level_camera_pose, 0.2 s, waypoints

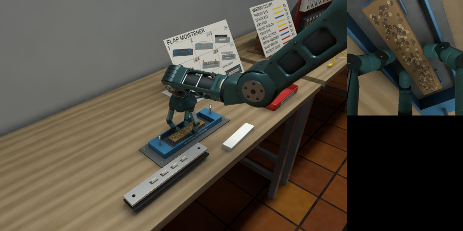R 14 563 740, 3 100 -3, -28 -3 -96, 38, tips 0 -23 151, 31 18 152, -20 12 151. Base. Camera 590, -3 56 83, 100 5 0
R503641435503600497472497404038t500500500i500500500m500500500 B500500500

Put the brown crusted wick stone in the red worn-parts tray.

R504640435503600497471498404023t500508497i482490494m510495496
